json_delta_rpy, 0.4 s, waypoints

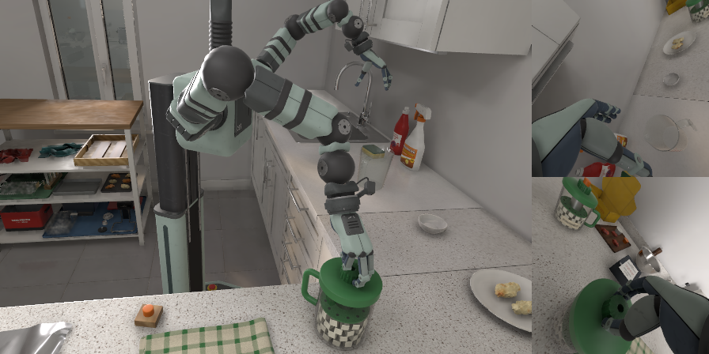R 519 -414 157, 2 1 -100, 56 -83 0, 33, tips 13 18 104, 21 62 105, 5 65 104, -8 36 47. L 486 294 375, 0 0 -100, -100 0 0, 81, tips 13 10 103, 18 -89 104, 3 -89 105, -11 -90 102. Base. Camera 489 -951 604, -25 86 -45, 95 31 6

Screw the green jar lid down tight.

{"right": {"position": {"x": -3.1, "y": -3.1, "z": -9.5}, "rotation": {"roll": -0.1, "pitch": 0.9, "yaw": -33.4}, "grip": 0.23, "thumb": {"thumb_x": 1.6, "thumb_y": 32.3, "thumb_z": -12.0}, "index": {"index_x": -2.2, "index_y": -17.5, "index_z": -3.8}, "middle": {"middle_x": -0.9, "middle_y": -13.6, "middle_z": -3.6}, "ring": {"ring_x": 0.0, "ring_y": -0.4, "ring_z": 0.4}}, "left": {"position": {"x": 0.2, "y": -2.8, "z": 0.9}, "rotation": {"roll": 0.1, "pitch": 0.0, "yaw": 0.0}}, "base": {"forward": -0.1, "left": 0.1, "turn_left": 0.0}}
